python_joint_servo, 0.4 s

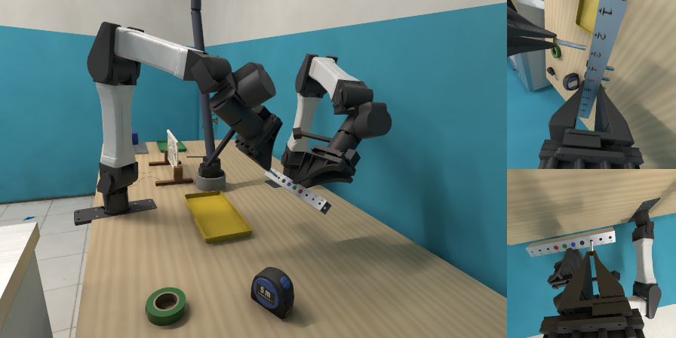R joints 35 3 99 44 48 -42, 319 -4 178, -5 79 -61, -100 -3 4, 9. L joints 19 13 95 51 54 31, 367 65 146, 8 -66 -75, -5 75 -66, 25. Camera 828 -361 384, -80 51 -33, 51 85 8
right.servo_j([0.614, 0.053, 1.720, 0.773, 0.831, -0.728])
right.gripper.move(0.009)
left.servo_j([0.340, 0.228, 1.657, 0.885, 0.936, 0.543])
left.gripper.move(0.025)

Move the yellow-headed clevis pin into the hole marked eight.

right.servo_j([0.528, 0.139, 1.563, 0.923, 0.784, -0.836])
right.gripper.move(0.000)
left.servo_j([0.340, 0.229, 1.657, 0.882, 0.929, 0.545])
left.gripper.move(0.015)
